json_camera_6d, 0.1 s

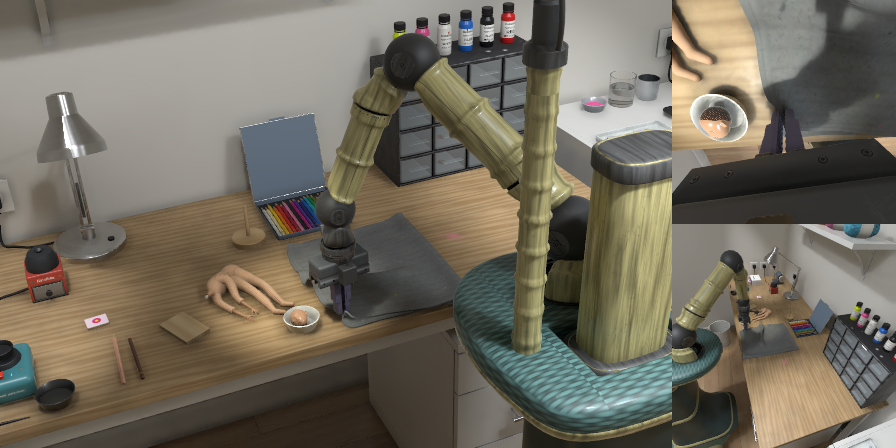R 11 164 1760, 5 86 50, 87 -29 40, 6. Camera 1050, -6 -86 -50
{"arm": {"position": [0.011, 0.164, 1.760], "rotation": [-0.489, -0.413, 0.768, 0.870, -0.286, 0.401], "gripper": 0.006}}

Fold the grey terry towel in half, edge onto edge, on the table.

{"arm": {"position": [0.006, 0.169, 1.759], "rotation": [-0.489, -0.413, 0.768, 0.871, -0.285, 0.401], "gripper": 0.013}}
